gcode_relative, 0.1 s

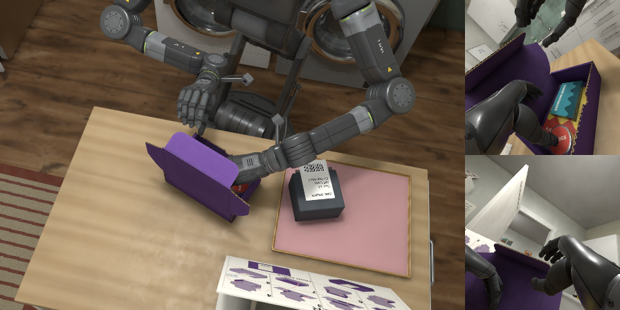R 459 77 1023, 91 31 -28, 31 -4 95, 45, tips 15 17 125, 21 76 126, 4 77 126, -13 78 122, -27 79 109. L 497 177 892, 20 -28 -94, -56 75 -35, 87, tips 14 5 124, 21 -97 125, 4 -97 125, -13 -98 121, -28 -98 105. Base. Camera 985 388 1988, -45 -18 -87, -46 89 5

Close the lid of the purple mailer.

T1 G91 G1 X-4.1 Y-9.2 Z1.3 A1.4 B3.3 C1.4 S44.8
T2 G91 G1 X0.0 Y0.0 Z0.0 A0.0 B0.0 C0.0 S87.2
